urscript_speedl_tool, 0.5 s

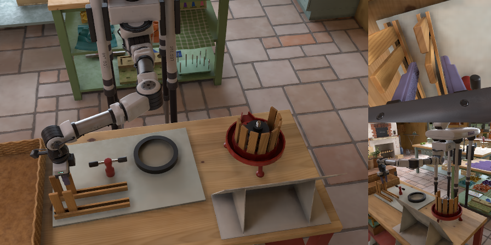R -421 1292 899, 0 100 0, -19 0 98, 36. Base. Camera 1439, 0 74 67, 100 0 0

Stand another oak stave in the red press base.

speedl(in_tool([0.000, 0.000, 0.004, 0.00, 0.00, 0.00]), a=5)
rq_move(255)
set_base([0.000, 0.000, 0.000])
